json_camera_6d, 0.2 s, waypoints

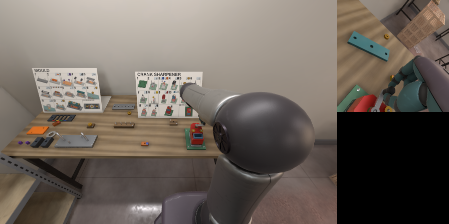R 192 51 661, 0 72 69, 99 -10 11, 2, tips 16 35 124, 16 60 125, 7 45 63, -10 43 56, -22 42 51. Base. Head 0 45. Camera 1417, 0 -71 -71
{"arm": {"position": [0.192, 0.051, 0.661], "rotation": [-0.148, -0.683, 0.716, 0.989, -0.100, 0.109], "gripper": 0.002, "thumb": [0.016, 0.035, 0.124], "index": [0.016, 0.060, 0.125], "middle": [0.007, 0.045, 0.063], "ring": [-0.010, 0.043, 0.056], "little": [-0.022, 0.042, 0.051]}, "base": [0.000, 0.000, 0.000], "head": [0.001, 0.782]}

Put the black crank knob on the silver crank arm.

{"arm": {"position": [0.193, 0.055, 0.662], "rotation": [-0.135, -0.689, 0.712, 0.991, -0.090, 0.100], "gripper": 0.000, "thumb": [0.016, 0.045, 0.121], "index": [0.018, 0.051, 0.122], "middle": [0.007, 0.045, 0.063], "ring": [-0.010, 0.042, 0.056], "little": [-0.021, 0.041, 0.051]}, "base": [0.000, 0.000, 0.000], "head": [0.001, 0.782]}
